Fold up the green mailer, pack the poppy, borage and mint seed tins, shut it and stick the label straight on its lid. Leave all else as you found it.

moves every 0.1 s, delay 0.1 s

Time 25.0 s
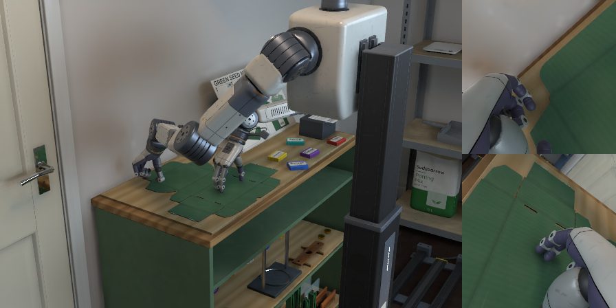C522 R498715725506600504430507429084t515496624i523598625m507593624r490540566l478539559e584651773 L431715728511599491577486437026t516481606i516425607m506456574r490459566l479461560e475646641

Rm499512502 L496502502
Ri501499500m499513502 L497502501
Rm499514502
Rm499515502
Rm499516502
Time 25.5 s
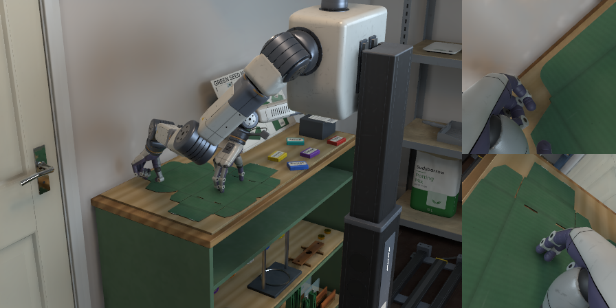C522 R498715725506600504430507429084t515496624i524597625m507593624r490540566l478539559e584651773 L431715728511599491577486437026t516481606i516425607m506456574r490459566l479461560e475646642

Rm499516502 L498505501
Rm499517502 L498512501
Rm499517501 L499515500
L500514499
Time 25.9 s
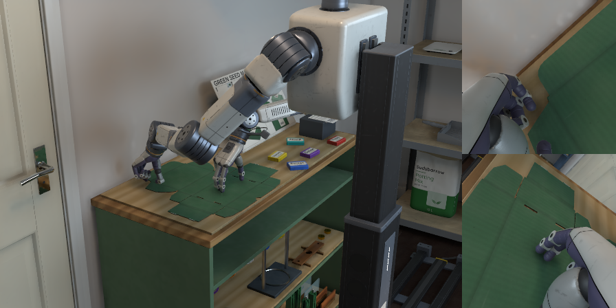C522 R498715725506600504430507429084t515496624i524597625m507594625r490540566l478539559e584651773 L431718728511599491577486437026t516481606i516425607m506456574r490459566l479461560e475647642

Rm499518500 L500509499
L502505498e499500496
Rm498519500 L504503496i500500501
L504503495
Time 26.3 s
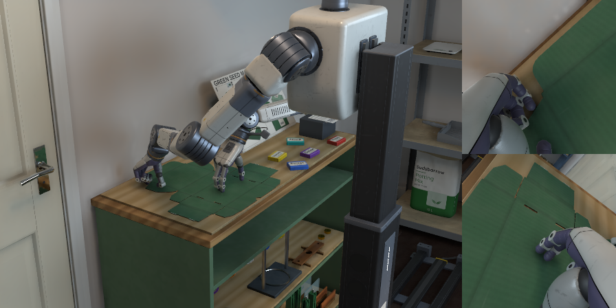C522 R499715725506600504430507429085t515496624i524597625m507594625r490540566l478539559e584651773 L432720727510599492577487437026t516481606i516423607m506456574r490459566l479461560e476647642

Rm498519500 L503502496499500499500
Rm498520499 L502498497498500498500
L501491497496500496500i501505499
Rm498521499 L501481498494500493500i501508499
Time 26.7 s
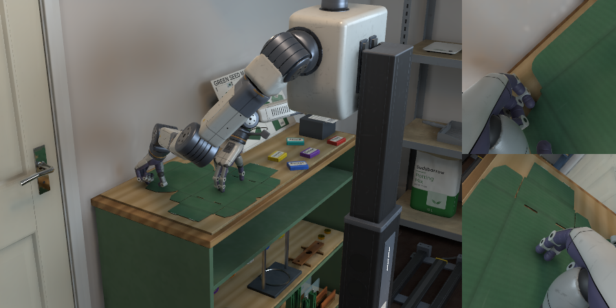C522 R499715725506600503430507429085t515496624i524597625m506595625r490540566l478539559e584651773 L433718726511599490577485437028t516481606i515419609m506456574r490459566l479461560e476647640

L503472498492500490500i501509498
L506464496491500488500i502511498
Rm498521499 L511460492491500488500i502512497
L515459489491501488500i502513497
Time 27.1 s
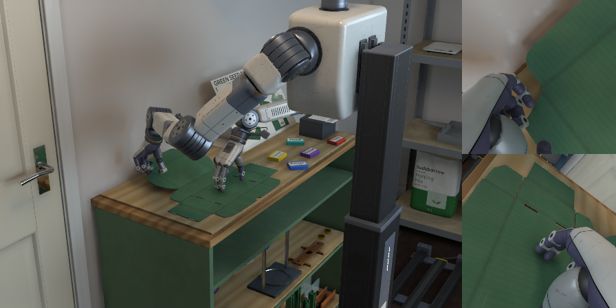C522 R499715725506600503430507428085t515496624i524597625m507595625r490540566l478539559e584651773 L435703725525595480574468441029t516481606i515419609m506456574r490459566l479461560e470642642

Rm498522499 L510476492493501491500i502514496
L497506502498501498500i502513497
L485529511503500503500i501509498
L478537515505500505500i500500501
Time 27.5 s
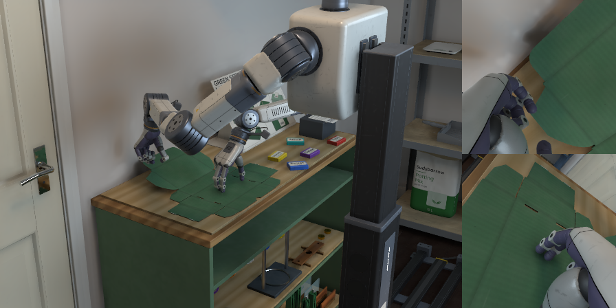C522 R499715725506600504430507429085t515496624i524597625m506596625r490540566l478539559e584651774 L437699724529593476572462442022t516481606i517432605m506456574r490459566l479461560e469640643

L479539512505503506500i499494502
L486542506505508506500i499493502
L493536501504509505500i499495501
L495520500503505503500
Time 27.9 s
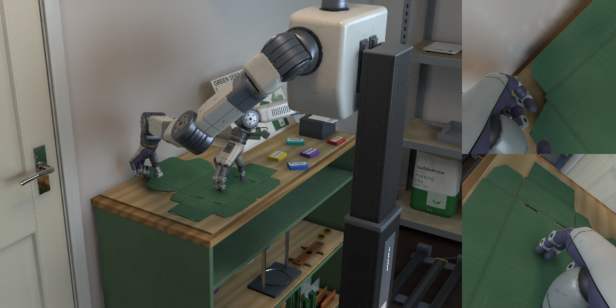C522 R499715725506600504430507429085t515496624i524597625m506596625r490540566l478539559e584651774 L431716728520596481570472434025t516481606i517426607m506456574r490459566l479461560e473643649

hold
Rm498521498
hold
hold
hold
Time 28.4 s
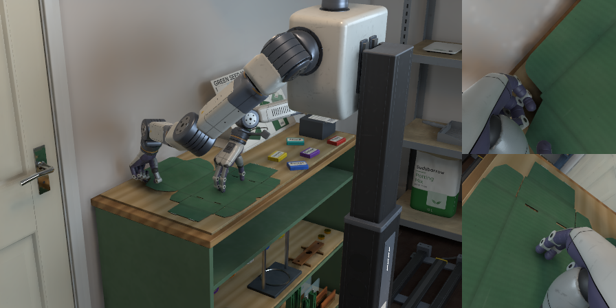C522 R499715725506600504430507429086t515496624i524597625m506597624r490540566l478539559e584651773 L430717728518597482569475433025t516481606i516425607m506456574r490459566l479461560e474643649

R500512500m499520499 L497503499
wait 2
Rm499520500
Rm499519500
hold
L498503500
L500505499
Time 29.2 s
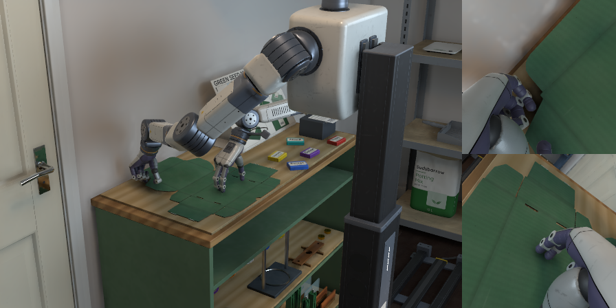C522 R499715725506600504430507429086t515496624i524597625m506596624r490540566l478539559e584651774 L430718728518597482569475433025t516481606i516425607m506456574r490459566l479461560e474643649

Rm499519500 L502507497e499501496
L504506496
Rm499518500 L505503495
L506503494i500500501
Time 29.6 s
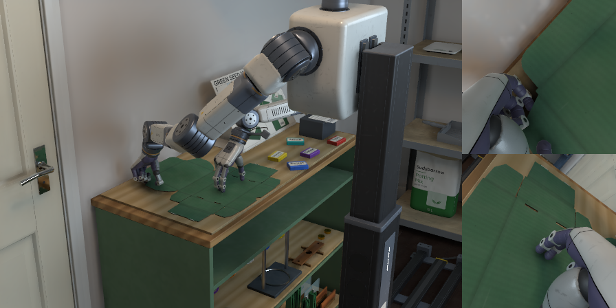C522 R499715725506600504430507429086t515496624i524597625m506596624r490540566l478539559e584651773 L432719726518597482569475432026t516481606i516425607m506456574r490459566l479461560e474644646

L505502495i500500501
L503495497498500497500
L501487498495500495500
L500475499493500493500
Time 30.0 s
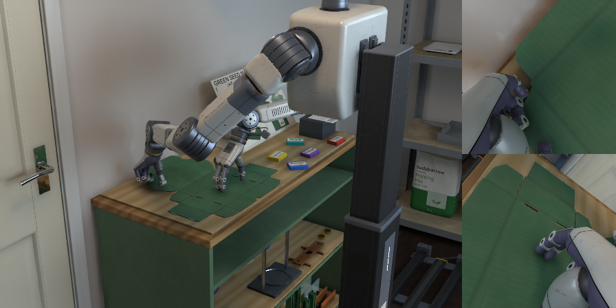C522 R499715725506600504430507429086t515496624i524597625m506596624r490540566l478539559e584651773 L435716725521596480569471433026t516481606i516424608m506456574r490459566l479461560e473644644

L502467498492500492500
L506459495494500493500
Rm499518500 L512455491496500494500i500501499
L518453486
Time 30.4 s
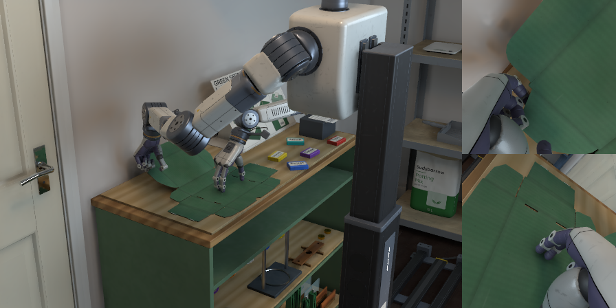C522 R499715725506600503430507429086t515496624i524597625m506596624r490540566l478539559e584651773 L438700722529591472566459436026t516481606i516424608m506456574r490459566l479461560e469640643

L524455482i500502499e490495473
L530461478499500499500
L534467475499500500500
L539478472501500501500
